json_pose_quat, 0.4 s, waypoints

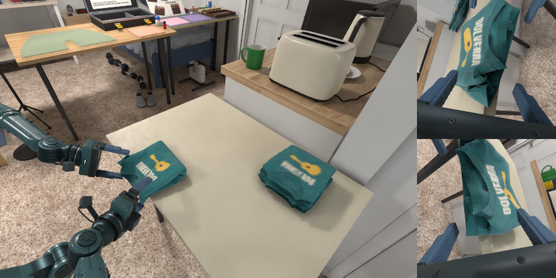R 506 -65 6, 81 46 -36, 42 -3 91, 95. L 508 79 11, 75 -56 -36, -42 2 -91, 90. Base. Camera 406 -451 553, 50 55 -67, 75 -66 3
{"right": {"position": [0.506, -0.065, 0.006], "rotation": [0.225, 0.495, 0.659, 0.519], "gripper": 0.095}, "left": {"position": [0.508, 0.079, 0.011], "rotation": [0.191, -0.453, 0.689, -0.532], "gripper": 0.090}, "base": [0.000, 0.000, 0.000]}

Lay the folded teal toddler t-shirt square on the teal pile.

{"right": {"position": [0.520, -0.061, 0.006]}, "left": {"position": [0.521, 0.075, 0.011], "rotation": [0.192, -0.454, 0.688, -0.532]}}
